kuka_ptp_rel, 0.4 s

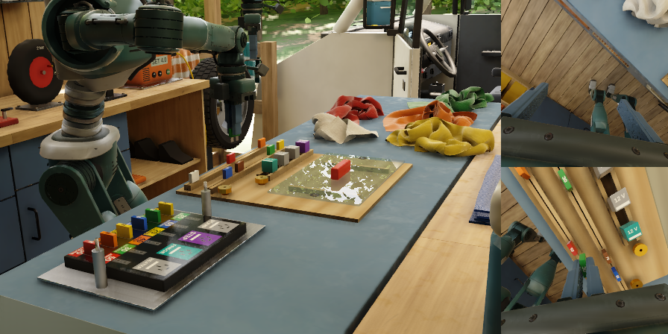R joints 94 50 -102 122 -93 81 26, 374 -179 111, 0 0 -100, 72 -69 0, 8. L joints -30 126 30 110 117 -76 34, 411 325 234, 0 0 -100, 0 -100 0, 110. Torso joints 438. Base. Camera 468 -1590 435, -4 96 -29, 100 3 -3

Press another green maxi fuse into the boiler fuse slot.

R: PTP_REL {A1 4.56, A2 17.17, A3 -0.10, A4 3.41, A5 2.61, A6 3.69, A7 1.91}
R: GRIP(0.0)
L: PTP_REL {A1 0.11, A2 0.07, A3 0.09, A4 -0.13, A5 0.17, A6 -0.21, A7 -0.07}
SET_torso({t1 -1.6})
